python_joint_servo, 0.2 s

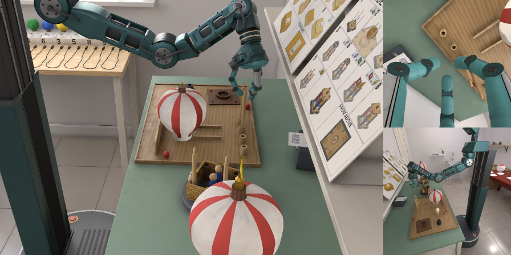R joints 2 60 68 -37 -106 -132, 646 -86 231, 0 1 -100, -37 93 1, 25, tips 0 -21 152, 18 10 153, -18 11 152. Torso joints 694. Base. Camera 504 -1227 838, -2 84 -54, 100 3 1
arm.servo_j([0.041, 1.048, 1.187, -0.647, -1.844, -2.303])
arm.gripper.move(0.025)
arm.move_thumb(0.000, -0.021, 0.152)
arm.move_index(0.018, 0.010, 0.153)
arm.move_middle(-0.018, 0.011, 0.152)
torso.move(0.694)
base.move(0.000, 0.000, 0.000)

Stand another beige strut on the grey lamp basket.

arm.servo_j([-0.056, 1.066, 1.136, -0.680, -1.864, -2.215])
arm.gripper.move(0.026)
arm.move_middle(-0.018, 0.010, 0.152)
